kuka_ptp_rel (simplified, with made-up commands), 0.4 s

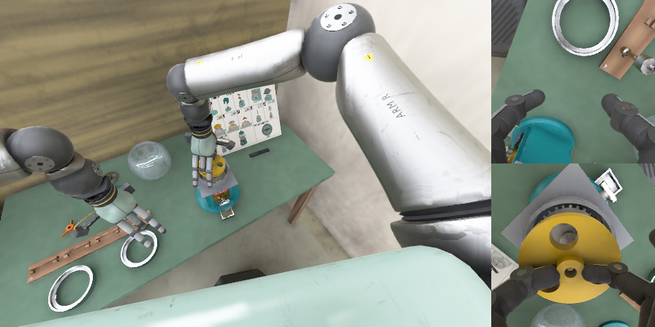R joints 107 -1 -115 82 -68 23 14, 523 43 215, -4 -1 -100, -93 36 4, 18, tips 0 -21 129, 23 78 145, 0 15 130, -23 89 140. L joints 109 61 -118 134 -75 -1 26, 377 280 189, 0 0 -100, 69 72 0, 55, tips 0 38 145, 23 -103 129, 0 -35 146, -23 -102 129. Torso joints 727. Base. Camera 126 -12 726, 59 -10 -80, -17 -99 0

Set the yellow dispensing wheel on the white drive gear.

R: PTP_REL {A1 -1.03, A2 -0.17, A3 -0.48, A4 -0.31, A5 0.56, A6 -0.81, A7 -0.04}
R: GRIP(3.4)
L: PTP_REL {A1 -0.01, A2 -0.02, A3 0.00, A4 -0.05, A5 0.01, A6 0.02, A7 -0.03}
L: GRIP(55.3)
